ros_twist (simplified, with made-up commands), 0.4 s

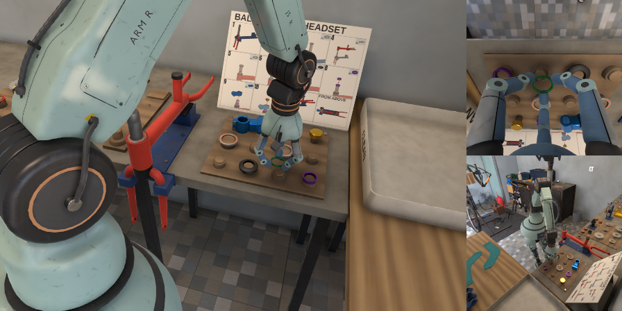R 414 -172 57, 1 -1 -100, 37 93 0, 30, tips 0 -25 146, 18 11 146, -20 11 146. Base. Camera -195 -296 598, 70 28 -66, 40 -92 4

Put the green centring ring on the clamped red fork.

twist: {linear: {x: -0.082, y: 0.169, z: 0.179}, angular: {x: 0.00, y: 0.00, z: 0.00}}
gripper: {position: 0.015}
thumb: {thumb_x: 0.000, thumb_y: 0.000, thumb_z: 0.000}
index: {index_x: 0.002, index_y: 0.000, index_z: 0.002}
middle: {middle_x: 0.000, middle_y: 0.000, middle_z: 0.000}
cmd_vel: {linear: {x: 0.000, y: 0.000}, angular: {z: 0.000}}
